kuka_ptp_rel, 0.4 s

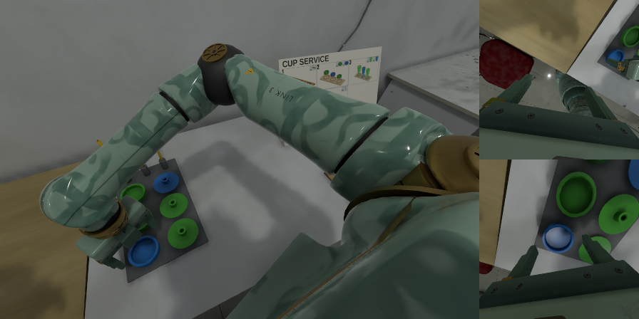R joints 105 6 -111 98 114 -82 96, 430 22 62, 0 0 -100, 32 -95 0, 87. L joints 130 66 -102 135 144 -112 104, 366 257 245, 0 0 -100, -2 -100 0, 102. Torso joints 245. Base. Head -43 49. Camera 164 -53 521, 48 -45 -75, -68 -73 0

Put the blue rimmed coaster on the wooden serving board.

R: PTP_REL {A1 -3.14, A2 -0.88, A3 -1.50, A4 -1.46, A5 -3.67, A6 1.80, A7 -0.04}
